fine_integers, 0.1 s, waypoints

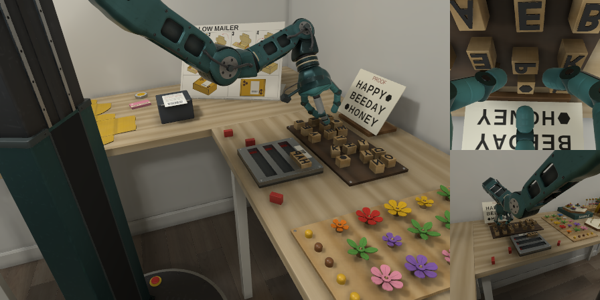R 542 322 914, 36 18 -92, 2 98 20, 39, tips 0 -28 153, 24 14 153, -24 14 152. Base. Camera 434 -594 1317, -19 85 -49, 98 17 -9
54214,32236,91430,730,27630,2720,3901,0,-2831,15271,2409,1391,15281,-2362,1364,15210,0,0,0

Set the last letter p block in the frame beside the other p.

55134,32802,89259,751,27621,2729,3806,0,-2829,15276,2319,1366,15200,-2395,1325,15205,75,0,12
